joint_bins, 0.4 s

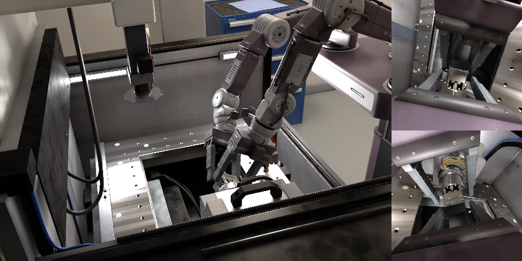R joints -14 83 63 99 45 5, 582 128 1008, 30 79 -54, 87 0 49, 72. L joints -3 54 103 -6 -7 -82, 568 159 1031, 49 -4 -87, -87 0 -49, 80. Torso joints 872. Camera 843 990 1728, -19 -83 -52, -97 25 -6

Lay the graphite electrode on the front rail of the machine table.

127 129 127 130 127 127 158 128 131 125 127 128 129 158 128
